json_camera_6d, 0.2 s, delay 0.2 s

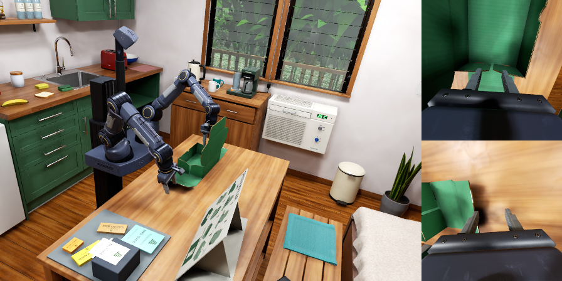R -197 227 1453, 7 77 64, -42 60 -68, 59. L -13 26 1796, -10 94 34, -91 -22 34, 46. Base. Camera 899, 10 -89 -44
{"right": {"position": [-0.197, 0.227, 1.453], "rotation": [0.906, 0.221, -0.362, -0.418, 0.601, -0.681], "gripper": 0.059}, "left": {"position": [-0.013, 0.026, 1.796], "rotation": [-0.394, 0.272, -0.878, -0.913, -0.223, 0.341], "gripper": 0.046}, "base": [0.000, 0.000, 0.000]}

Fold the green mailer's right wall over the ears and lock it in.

{"right": {"position": [-0.180, 0.209, 1.480], "rotation": [0.905, 0.226, -0.360, -0.393, 0.765, -0.510], "gripper": 0.060}, "left": {"position": [-0.015, 0.036, 1.802], "rotation": [-0.393, 0.273, -0.878, -0.912, -0.235, 0.335], "gripper": 0.048}, "base": [0.000, 0.000, 0.000]}
